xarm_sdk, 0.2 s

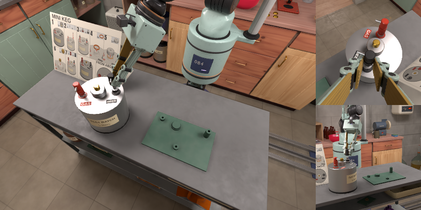R 637 -254 247, 42 -39 -82, -69 -73 0, 25. Camera 960 50 671, -53 -22 -82, -40 92 1
arm.set_servo_cartesian([637.4, -253.9, 246.7, -179.8, -34.9, -43.4])
arm.set_gripper_position(119)

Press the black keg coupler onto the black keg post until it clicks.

arm.set_servo_cartesian([637.3, -253.8, 241.7, -180.3, -35.2, -43.4])
arm.set_gripper_position(77)
